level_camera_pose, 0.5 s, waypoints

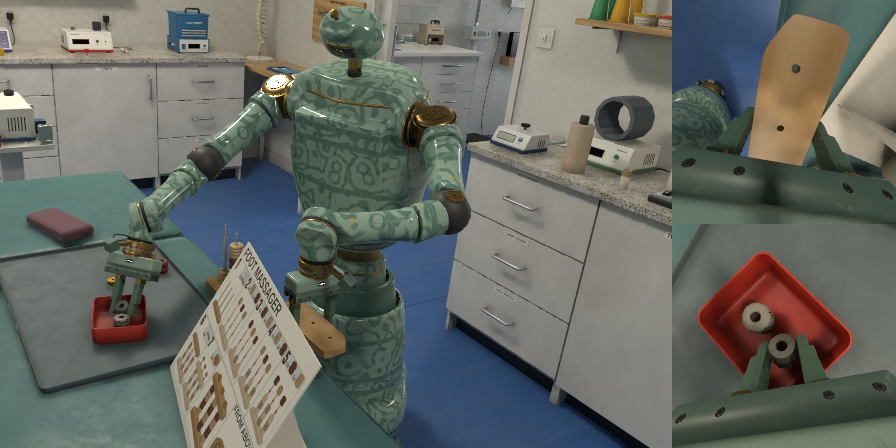R -408 735 1236, -14 87 -47, -97 -1 26, 31. L 5 673 1121, 0 100 0, -83 0 -55, 68. Base. Camera 1463, 3 37 93, 100 -8 0
R398684559486587453403499526031 L501668530500600500417500445068 B500500500

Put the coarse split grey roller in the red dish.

R398684559486588454403499526046 L501668530500600500417500445063
